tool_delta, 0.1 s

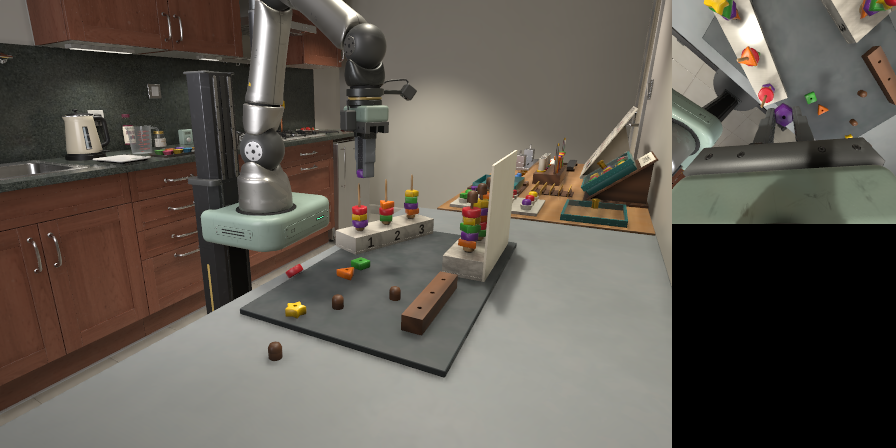R 54 132 824, 0 100 0, 33 0 -94, 24. Base. Camera 314, 0 28 96, 100 2 0

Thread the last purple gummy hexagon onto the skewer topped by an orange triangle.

R541470481500500514498
